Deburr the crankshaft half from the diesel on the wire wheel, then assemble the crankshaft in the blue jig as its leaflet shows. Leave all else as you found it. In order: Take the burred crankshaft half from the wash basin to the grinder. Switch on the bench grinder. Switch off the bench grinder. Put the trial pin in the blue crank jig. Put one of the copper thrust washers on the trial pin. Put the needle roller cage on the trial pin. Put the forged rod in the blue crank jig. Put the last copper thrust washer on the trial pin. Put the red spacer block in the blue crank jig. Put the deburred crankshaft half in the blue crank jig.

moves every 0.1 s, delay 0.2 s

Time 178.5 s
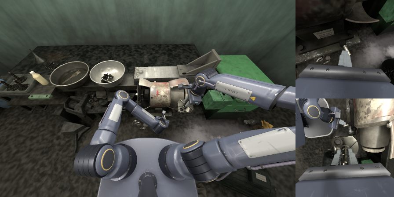C556 R562636331496600503510497599024e601547267 L536708338528575560591500458000e457631337 E500556

R516499496499519499500 L518500504
R515499496499519499500 L517500506
R515499496499520499500 L515498505
R515498496500519499500 L507489500
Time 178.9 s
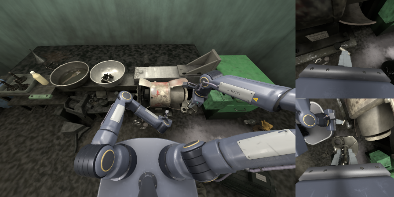C556 R569638330497600503537498593024e598544264 L541708340527575561591501459000e462632336 E500556

R515498496499519499500 L500477495
R514498496499519499500 L490469493
R514499496499520499500 L484467492
R515499495499520499500 L473469493
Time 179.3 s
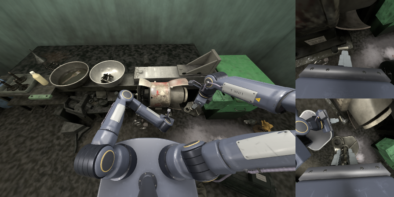C556 R575639328499600502561499579024e595542261 L543703339528575561591500458000e463630336 E500556

R514499496499518499500 L463474494
R510498497500514499500 L454481495
R507497497500511499500 L449484495
R504496497 L446485495e449485497
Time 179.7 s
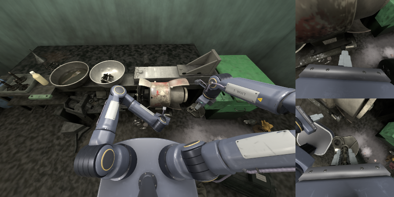C556 R581640327500600500580500560024e594541260 L531691337528575560591500458000e454621338 E500556

L447486495e447484494
R500496499500500500500 L447486495e447482489
R499496499 L447486495e446480484
L447485496
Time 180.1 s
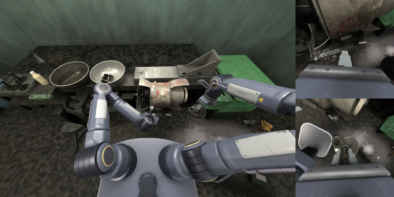C556 R583641327500600500584500554024e593541260 L513686335528574560591500458000e433615337 E500556

L448485496
L447483497500498500500
L448483497
L448482498500497500500
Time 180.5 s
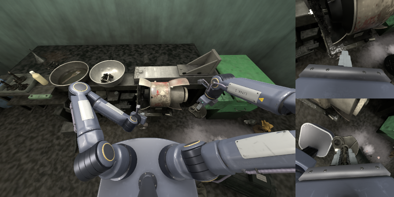C556 R583640327500600500584500554024e593541260 L488679333528575560591500458000e410604329 E500556

L448481499500496500500
L449480500500495500500
L449479500500495500500
L448478501501494500500
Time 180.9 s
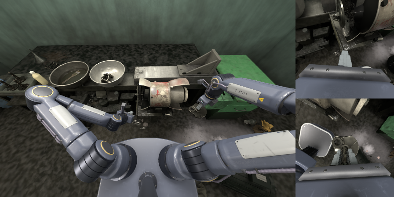C556 R583640327500600500584500554024e593541260 L467671333525575562593500462000e389587308 E500556

L449478501501494500500
L449478501500495500500
L448478501500495500500
L448478501500495500500
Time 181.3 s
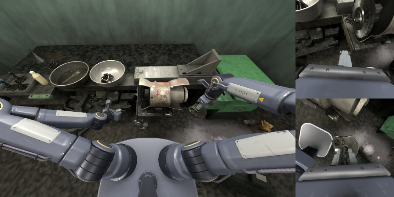C556 R583640327500600500584500554024e593541260 L449663334521574564595500469000e384565278 E500556

L450480500500494500500
L450480499500494500500
L453481499500495500500
L461484499500496500500
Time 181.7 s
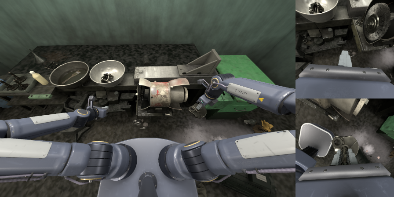C556 R583640327500600500584500554024e593541260 L425654335515575565597500477000e393550254 E500556

L472489500500497500500
L485494500
hold
hold
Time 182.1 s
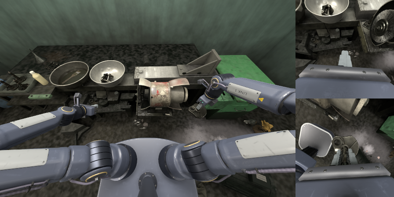C556 R583640327500600500584500554024e593541260 L411648335512575565598500482000e398547244 E500556

hold
hold
hold
R499496499 L500500498
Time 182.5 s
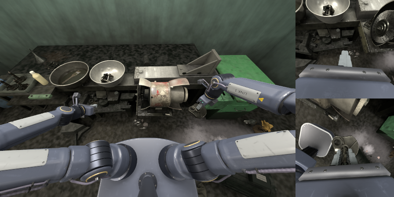C556 R583640327500600500584500554024e593541260 L411648335512575565598500482000e398547243 E500556

hold
hold
hold
hold
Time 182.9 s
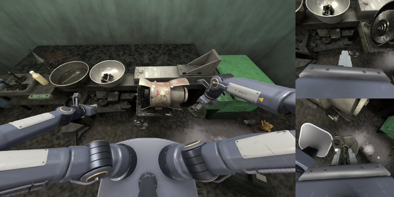C556 R583640327500600500584500554024e593541260 L411648335512575565598500482000e398547243 E500556

hold
hold
R500494500e503497500 L500497499e497497501
R500488500e503491500 L500491499e497492501
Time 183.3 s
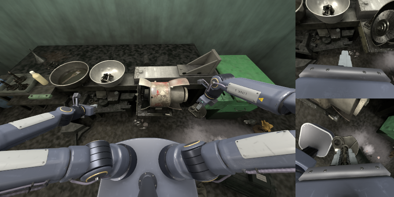C556 R583640327500600500584500554024e593541260 L411648335512575565598500482000e398547243 E500556

R500481499e501483500 L500484499e498485501
R499474499e497478499 L500478499e501479500
R499469499e494474497 L500473499e505475498
R500469499e494475497 L500473499e505475498
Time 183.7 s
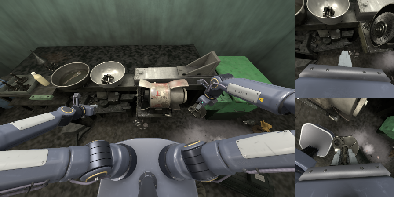C556 R581641326500600500584500555024e593542259 L409649332511575565599500483000e397547240 E500556

R500472499e496476498 L499475499e502477498
R500475499e498477500 L500478499e500479499
R500475499e498477500 L500478499e500479500
R500475499e498477499 L500479498e500479500
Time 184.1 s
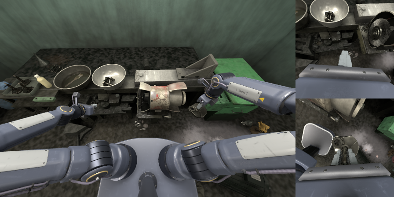C556 R584636330500600500584500554024e594540262 L412645337512575565598500482000e400545245 E500556

R500475499e499477500 L499478498e500478500
R500475499e499477500 L499478499e500478500
R499475499e498477499 L500478499e500479500
R499475499e498477499 L500478499e499479500
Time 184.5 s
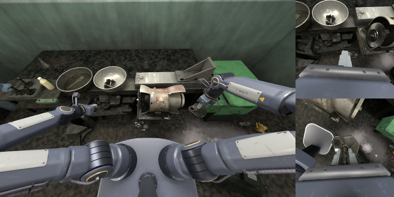C556 R587635329500600500584500554024e598538262 L415643336511575565598500483000e404543244 E500556

R500474499e499477500 L500478499e499478500
R500477499e501478501 L500480499e497480501
R500481499e503481502 L500485499e494483503
Re504491503 L500493499e495492502
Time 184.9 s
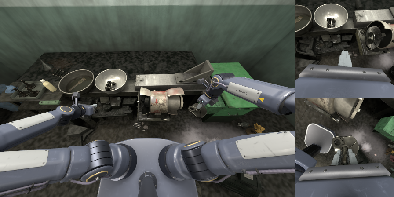C557 R583637325500600500585500553024e592540258 L411645336513575565598500481000e398546244 E500556

Le498498501
hold
hold
hold
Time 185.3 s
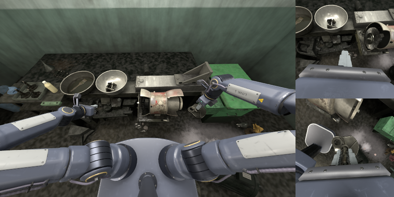C556 R582637328500600500583500555024e595539262 L410645334511575565599500483000e397544242 E500556

hold
E503486
E510461
E516434
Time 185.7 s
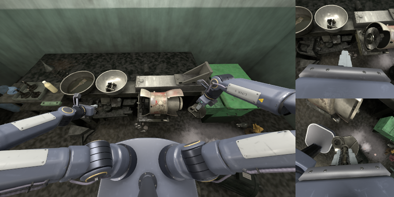C556 R581637328500600500583500555024e595538262 L410645334511575565599500483000e397544242 E500556

E519422
E516434
hold
hold
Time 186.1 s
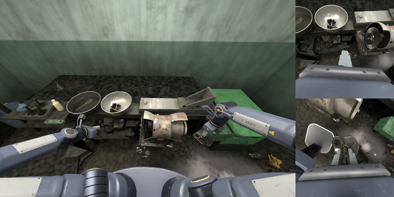C544 R587647321500600500587500550024e595549254 L416656337515575565597500477000e397554247 E503542

hold
hold
hold
hold
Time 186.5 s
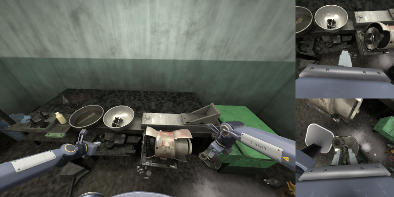C536 R589647316500600500588500547024e596549248 L419656338517575564597500474000e398554248 E505536

hold
hold
B500500502
B500501506
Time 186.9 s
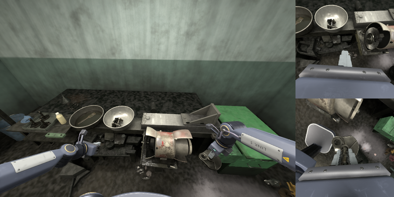C536 R589647316500600500588500547024e596549248 L419656338517575564597500474000e398554248 E505536

B501502511
B501503516
B501504521
B501505525
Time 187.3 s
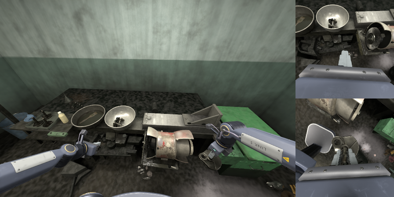C536 R589647316500600500588500548024e596549248 L418655337517575564597500475000e397554248 E505536

R499495499 L499499498 B501506529
B501507534
B501507538
B502508543
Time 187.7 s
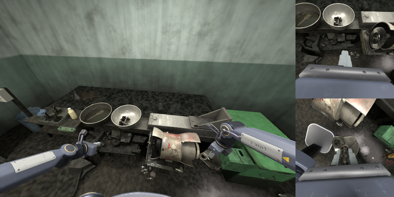C536 R589646316500600500587500549024e598547248 L419654335516575564597500476000e399553246 E505536

B502509547
B502510551
B502510554
B502511558
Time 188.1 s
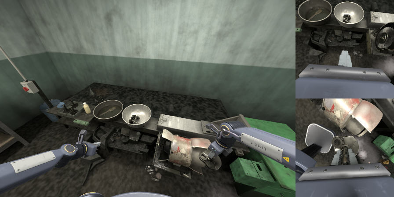C536 R588647317500600500587500548024e597548248 L417655336516575564597500476000e398553247 E505536

B502512563
B502513565
B502513569
B503514572
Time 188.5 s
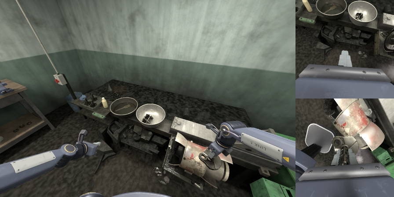C536 R592649317500600500588500547024e599551250 L422657339517575564597500474000e400556249 E505536

B503514574
B503515577
B502516581
B502516581
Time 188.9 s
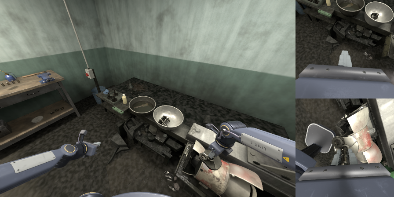C536 R590647315500600500586500550024e600548245 L419655330515575565598500478000e402554242 E505536

B502516584
B503516585
B503517589
B503517589
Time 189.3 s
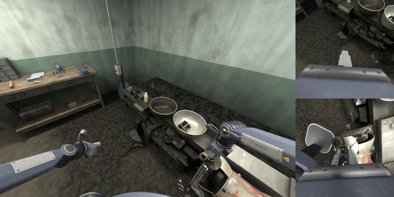C536 R586649316500600500587500549024e595551246 L415657334516575564597500476000e397556247 E505536

B503517590
B503517591
B502518590
B502518593
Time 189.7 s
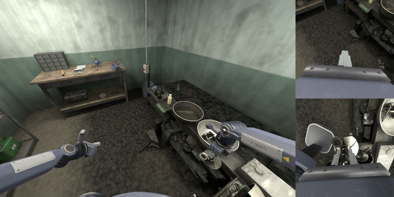C536 R586646318500600500587500549024e595547247 L415654336516575564597500476000e397553248 E505536

B503518591
B503517592
B503518591
B503517591
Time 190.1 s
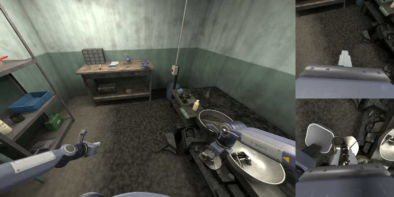C536 R586647318500600500587500550024e595549247 L415655334515575565597500477000e397554247 E505536

B503518592
B502517591
B502517588
B503517586
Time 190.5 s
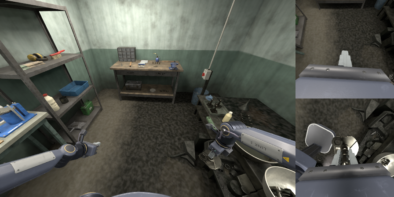C536 R590648317500600500587500550024e600549246 L419656333515575565597500477000e402555245 E505536

B503517586
B503516585
B502515580
B502515580
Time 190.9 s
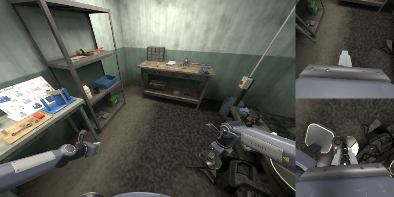C535 R587642325500600500587500550024e597543254 L416650341515575565597500477000e398549253 E505536

B502515577
B503514573
B503514572
B503513567
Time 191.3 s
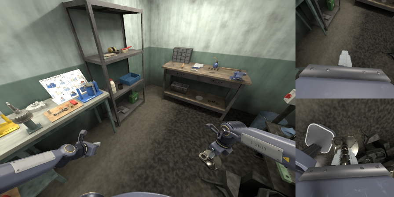C536 R590647318500600500587500549024e599548248 L419655336516575565597500476000e401554248 E505536

B502512563
B502512561
B502511557
B502510552
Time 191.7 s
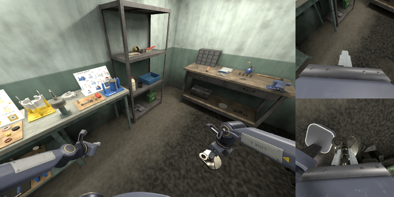C536 R593648315500600500588500547024e599549248 L422656337517575564597500474000e401555247 E505536

B502509549
B501508544
B501508541
B501507537
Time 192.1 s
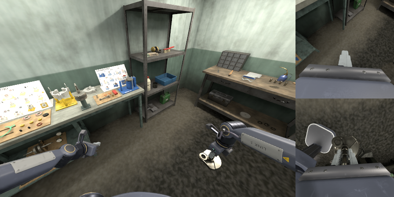C536 R588643316500600500588500548024e596544247 L417651335516575564597500475000e397550247 E505536

B502506533
B501505527
B501505523
B501504518
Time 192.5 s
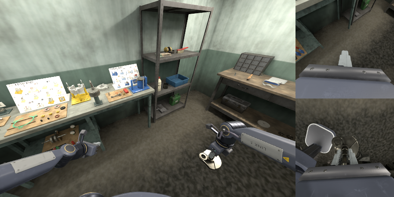C536 R593647316500600500588500547024e600548249 L422655338517575564597500474000e401554248 E505536

B501503514
B500501509
B500500505
hold
